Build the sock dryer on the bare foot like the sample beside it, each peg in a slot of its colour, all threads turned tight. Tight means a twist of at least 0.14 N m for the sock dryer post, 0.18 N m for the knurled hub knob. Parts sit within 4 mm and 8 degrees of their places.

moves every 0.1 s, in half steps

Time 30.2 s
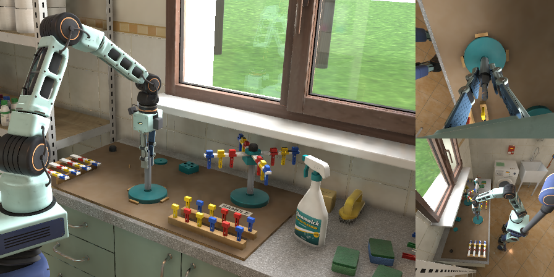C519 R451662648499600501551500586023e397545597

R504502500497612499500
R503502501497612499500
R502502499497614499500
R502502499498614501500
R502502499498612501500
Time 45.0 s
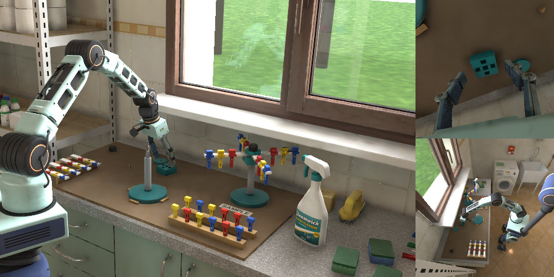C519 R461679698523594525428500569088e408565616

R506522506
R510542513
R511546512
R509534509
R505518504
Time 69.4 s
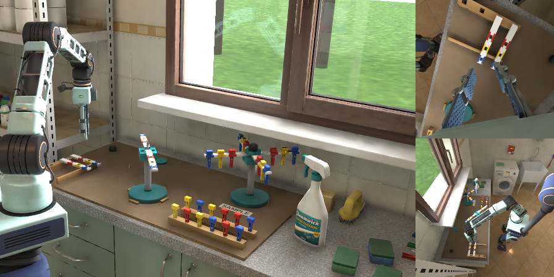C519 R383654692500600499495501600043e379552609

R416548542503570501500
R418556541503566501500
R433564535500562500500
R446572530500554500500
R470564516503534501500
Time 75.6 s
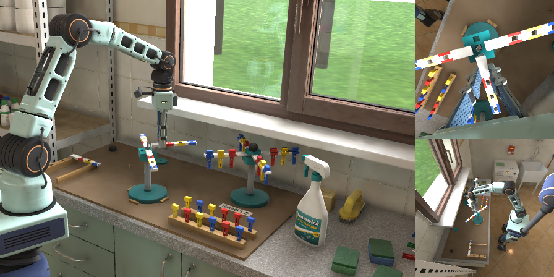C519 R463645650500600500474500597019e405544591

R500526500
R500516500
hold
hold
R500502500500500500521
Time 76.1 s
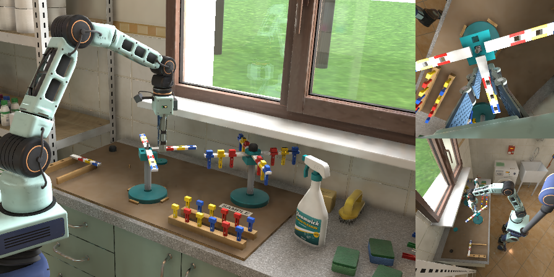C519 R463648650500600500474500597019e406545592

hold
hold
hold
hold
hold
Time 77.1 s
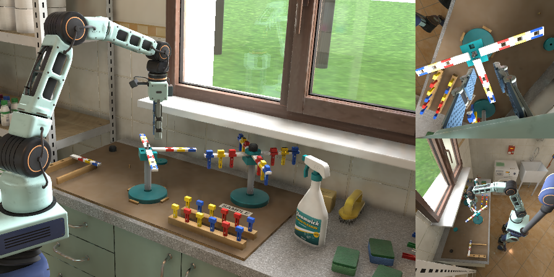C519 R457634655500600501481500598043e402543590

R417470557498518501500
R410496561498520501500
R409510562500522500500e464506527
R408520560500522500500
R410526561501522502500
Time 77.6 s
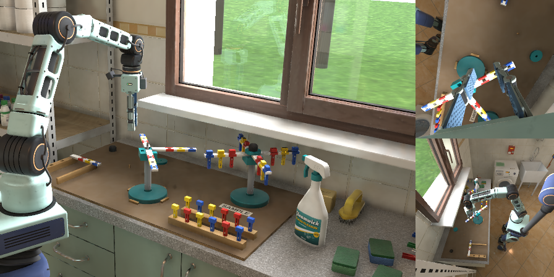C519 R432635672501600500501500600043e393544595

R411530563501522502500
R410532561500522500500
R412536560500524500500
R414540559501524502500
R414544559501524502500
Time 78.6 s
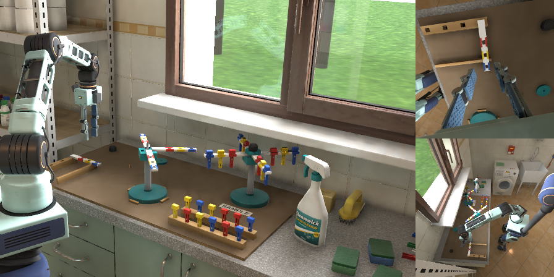C519 R385659704500600499542501591043e376562619

R423558552503518501500
R430566548500518500500
R447566536500514500500
R472556520
R492536507503502501500
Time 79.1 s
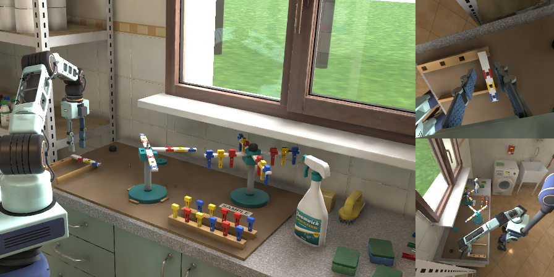C519 R371675713500600499552501585043e368578630

R499516503
hold
hold
R502498499
R502510499
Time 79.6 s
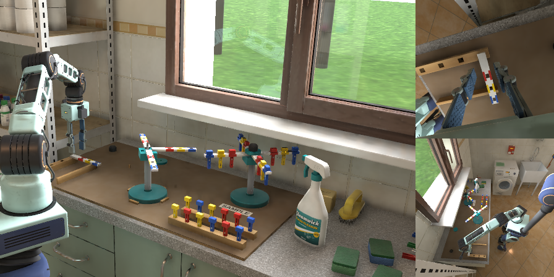C519 R371676714500600500553500585043e368579630

R502530499
R500542500
R500540500
R500526500500500500460
R499512498500500500460
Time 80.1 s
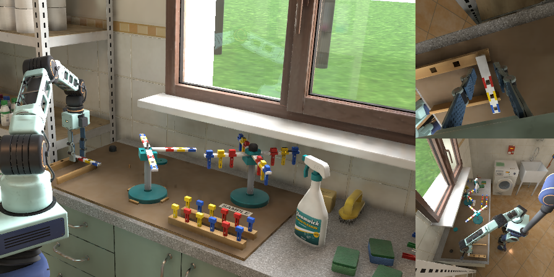C519 R372685713500600500553500585039e368583632

R498500501501500502460
R498498501501500502466
hold
hold
R500486500
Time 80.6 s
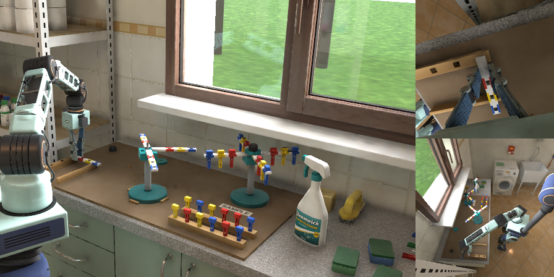C519 R371685713499600500553500585019e368582632

R500460500
R508432493502484499500
R519414480499452498500
R532412466499428498500
R544424455500418500500
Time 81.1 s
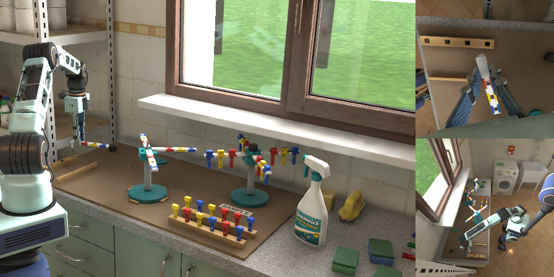C519 R376665708500600501516499599019e371571625

R550436450498414501500
R552444449498414501500
R552450449499412498500
R552454449499412498500
R548460451498414501500
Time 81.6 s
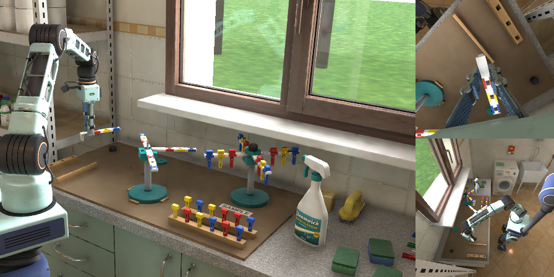C519 R390650694500600501438499579019e383554611

R549462452498412501500
R550464450499412498500
R550466450499412498500
R550468450500412500500
R553470450498412501500
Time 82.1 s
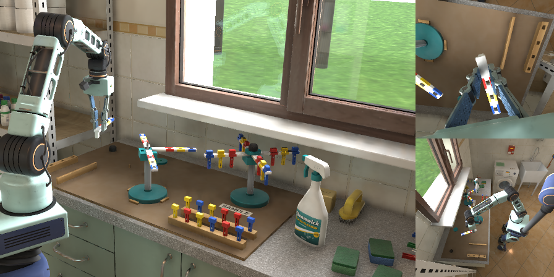C519 R404641681500600501400500507019e392545598

R552470449499412498500
R550472450499412498500
R551474447500412500500
R555476447498412501500
R559476445500412500500
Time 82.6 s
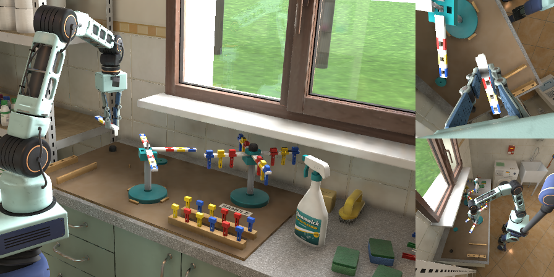C519 R419634666500600500427500432019e397539585

R559478442500410500500
R559484438499412498500
R564488435499412498500
R564502437500416500500
R561522441500420500500
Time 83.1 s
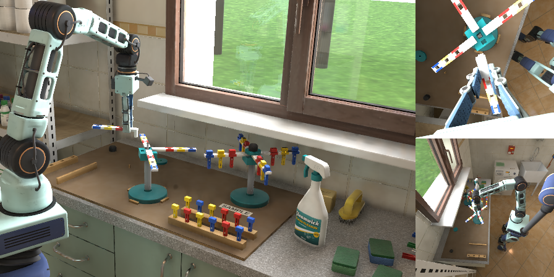C519 R436632649499600501500501400019e399536574

R546538456499436498500
R522546478499462498500e505502504
R504538495499482498500
R498518501
hold
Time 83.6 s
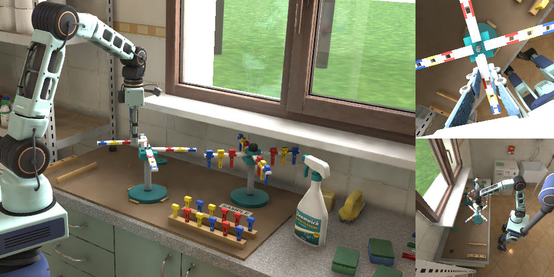C519 R440640644500600500525500403019e400536573

hold
hold
R500510500
R502518499500498500500
R502524499
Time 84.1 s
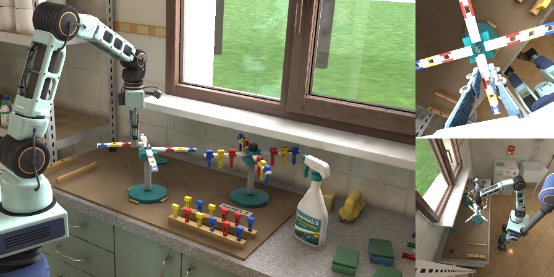C519 R440642644500600500526500404019e401536574

R500526500
R502528499
R502526499
R502516499
hold
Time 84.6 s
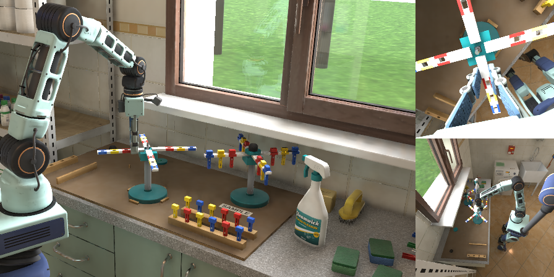C519 R440648644500600500527500404019e403537575

hold
R502502499498500501521
hold
R503502501500502500500
hold
R498496501
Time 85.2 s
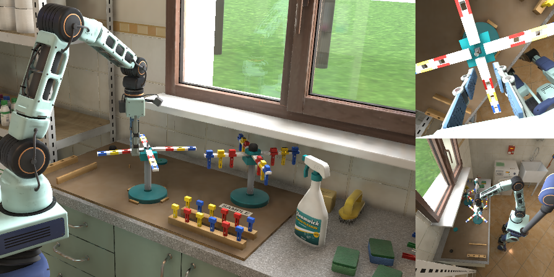C519 R440648644500600500526500403040e403537576

R498478501499504503500
R500460504499514507540
R507450512498538517540
R516452521498560529540
R524464530501572534535
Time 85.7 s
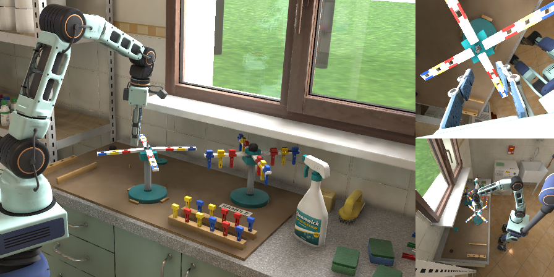C519 R442638647488599501500501400060e406538577

R529472536505578534500
R530482538511576533500
R529490541515576531500
R532498542519578526500
R531504544523578524500
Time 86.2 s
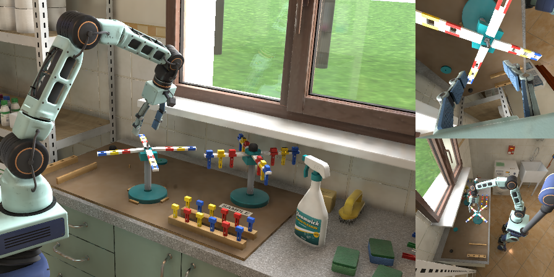C519 R450634658469591529432500426083e414542577

R531508547527578519500
R534514550526574513500
R536524558520564507500
R538536568511546503500
R534550577502526499500
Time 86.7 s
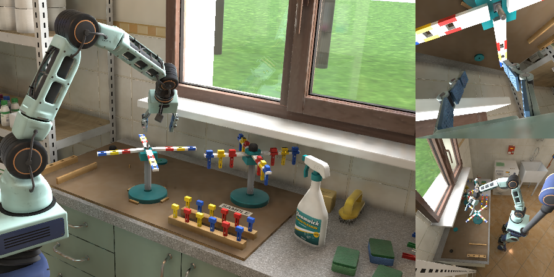C519 R459639672487579560402499480083e415542576

R529558582494512497500
R520564581494504497500
R511568578495502496500
R501570577
R493572575502498499500
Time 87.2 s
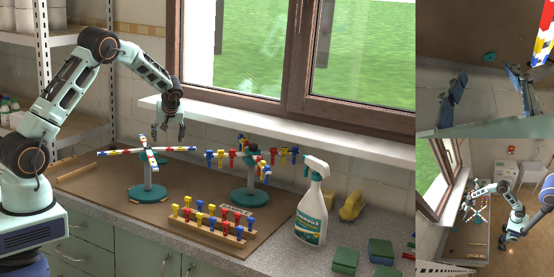C519 R465657694491582557401499486083e424555594

R487576571509496500500e529560552
R480578571513494499500e534562541
R473576567518492499500
R472570561522490502500
R476554548517490502500
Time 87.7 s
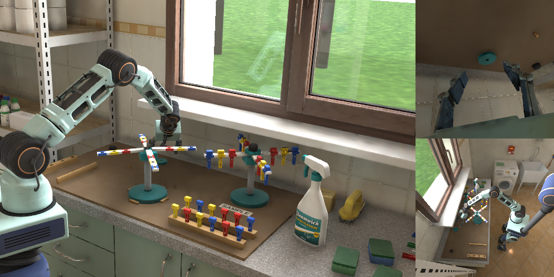C519 R459677713486574566402499480083e436573604

R483538535512494500500
R490518519
R496506505
hold
hold
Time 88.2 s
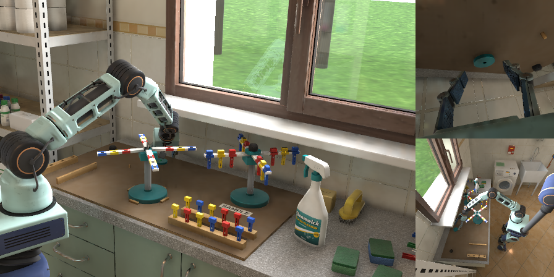C519 R457682717484571569402500478083e440580605

hold
hold
R496518518
R492534534
R490536535
R494526526
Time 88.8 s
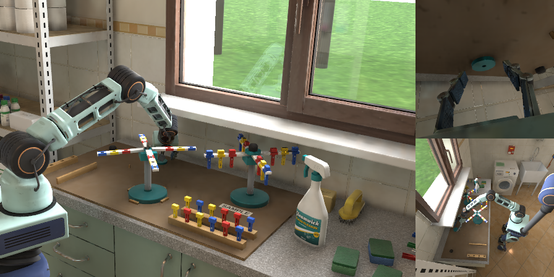C519 R456688723484571569403500478083e439586610

R496514514
R498506505
hold
R500498500500500500460
R500500500500500500460
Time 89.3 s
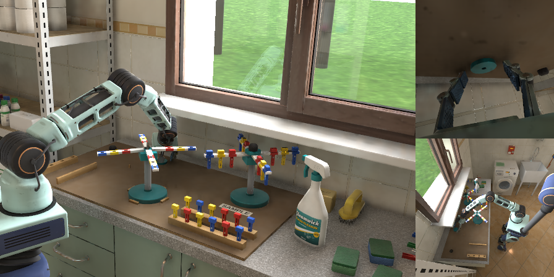C519 R455690725484571569403500478083e439588611

R500500500500500500460
R500500500500500500460
R500500500500500500460
R500500500500500500490
R500498500500500500490
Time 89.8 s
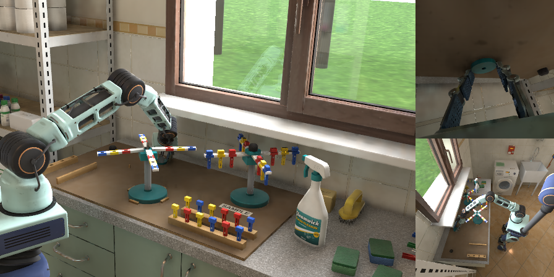C519 R455690725484571569403500478052e439588611

R501484502500500500490
R501466502503500501500
R502448495505498502500
R501436481511496503500
R503424464514498504500
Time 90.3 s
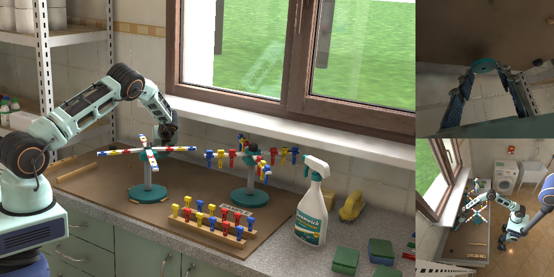C519 R455679723483568572403500477052e440582606

R501416452514498504500
R499414444508496502500e503436432
R497414440506496503500e489432435
R497418437
R500420434503498501500
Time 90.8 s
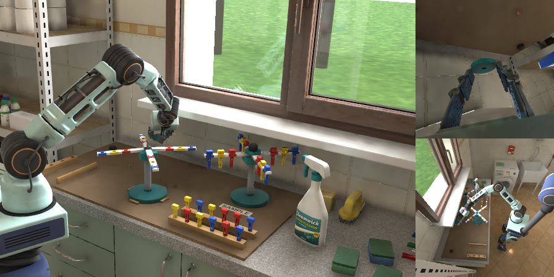C519 R455656708481561577403500476052e440564587

R499422432
R496424431498498501500
R497424429496500500500
R498426426493500499500
R497430424493500499500
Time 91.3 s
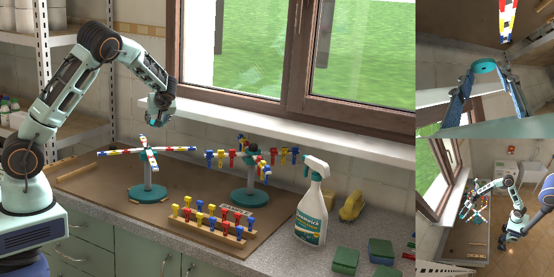C519 R455635688482562576403501476052e427547571

R497434424493500499500
R498438419493500499500
R497442412493500499500
R497452408493500499500
R496468406491500500500
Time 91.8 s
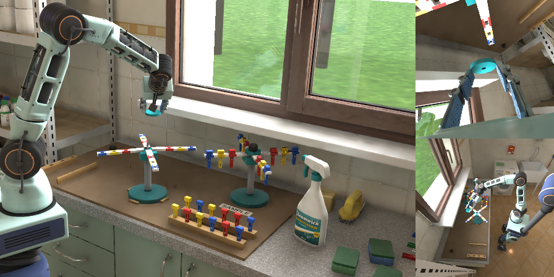C519 R454619666483567572403501477052e407536560

R496500406493500499500
R495534416494500501500
R497566437496500500500
R498582463496500500500
R499576482
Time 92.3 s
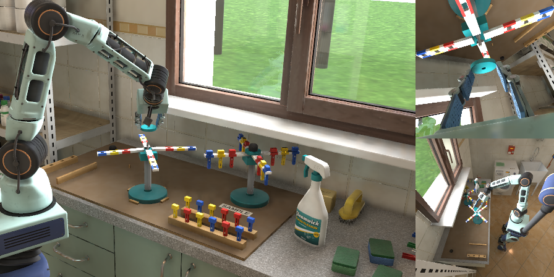C519 R452630647484570569403500477052e402534556

R501554493
R499528498
hold
R500500500
hold
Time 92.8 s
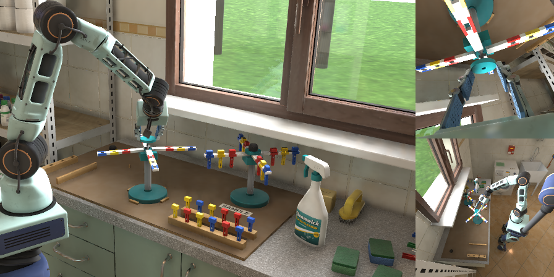C519 R452637646484571569403500477052e406535557

hold
R498508501
R497518502
R498522501
R500524500
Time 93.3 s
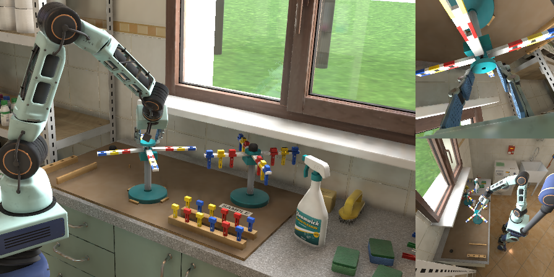C519 R452641646484571569403500477052e408536557

R500524500
R498524501
R500516500
hold
hold
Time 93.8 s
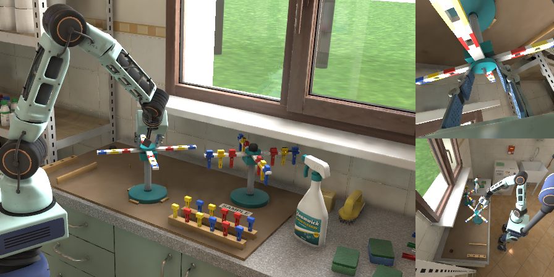C519 R452644646484570569403500477052e411537557

R500504500500500500524
hold
hold
hold
hold
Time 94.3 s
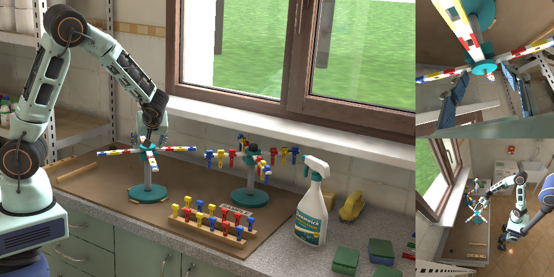C519 R452645646484570569403500477076e412537557

hold
R501496497
R504480482
R506464469500502500482
R495456478497502499500
R479458503497502499500
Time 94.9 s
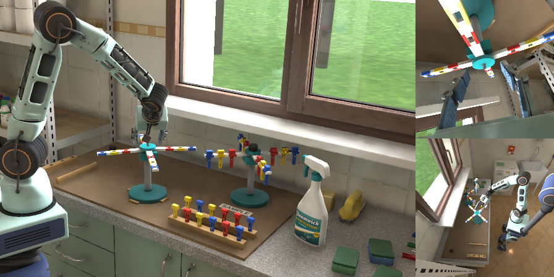C519 R452638641485571569402500478067e404534556

R460472538497502499500
R444484568498504501500
R439496584497506499500
R441504588496506500500
R444510588496506500500
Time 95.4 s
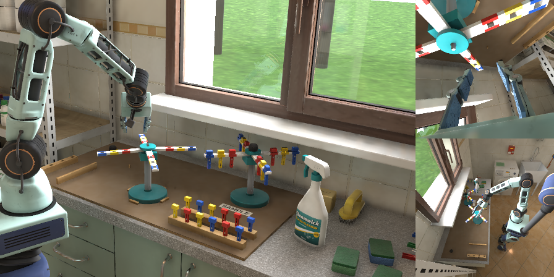C519 R438635659488573567402500482058e397533559

R446514589497506499500
R445518590497506499500
R446520592497506499500
R448524593497506499500
R450526592497508499500
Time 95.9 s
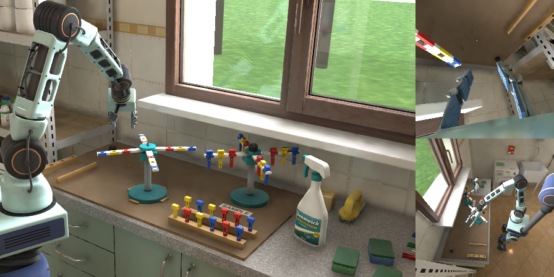C519 R423640684492576565401500488058e404536571

R452530591497508499500
R454532590495506498500
R456536593495506498500
R456538590497508499500
R460544589497508499500
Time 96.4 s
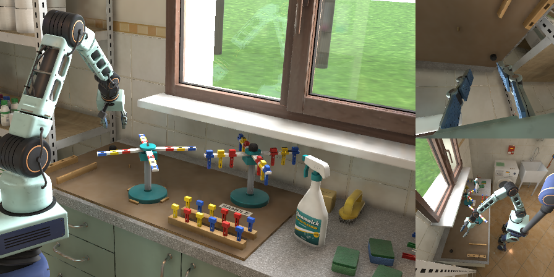C519 R410649709496578562400499494058e400544594

R463548589497508499500
R467552589497506499500
R470554585497506499500
R475560583497506499500
R479568582497506499500
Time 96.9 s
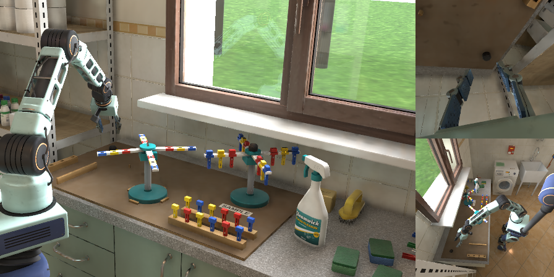C519 R400663732499581559400499500058e389560617

R487574576497506499500
R492574568497506499500
R498564554
R502546533
R506524515
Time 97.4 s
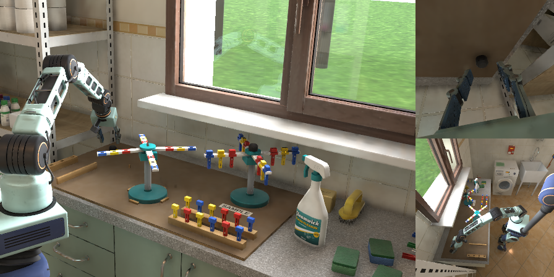C519 R397680749501582557400499503058e384581632

hold
hold
hold
R506520510
R508538523
